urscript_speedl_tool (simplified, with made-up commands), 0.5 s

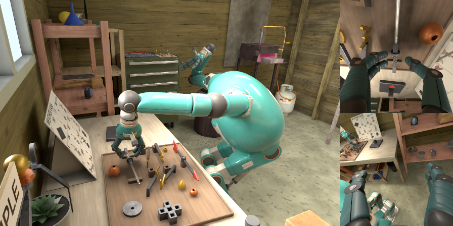R 129 289 1549, -69 50 -52, -49 21 85, 126, tips 0 -75 146, 12 74 147, -12 74 147. L -146 468 742, -10 97 24, -93 0 -37, 37, tips 0 28 146, 12 -26 147, -12 -26 147. Base. Camera 525, 1 37 93, 100 -2 0

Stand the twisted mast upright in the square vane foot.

right: speedl(in_tool([0.000, 0.000, 0.000, 0.00, 0.00, 0.00]), a=5)
right: rq_move(0)
right: set_thumb([0.000, 0.000, 0.000])
right: set_index([0.000, 0.000, 0.000])
right: set_middle([0.000, 0.000, 0.000])
left: speedl(in_tool([0.012, 0.000, 0.048, 0.00, 0.00, 0.00]), a=5)
left: rq_move(181)
left: set_thumb([0.000, 0.000, 0.000])
left: set_index([0.000, 0.000, 0.000])
left: set_middle([0.000, 0.000, 0.000])
set_base([0.000, 0.000, 0.000])
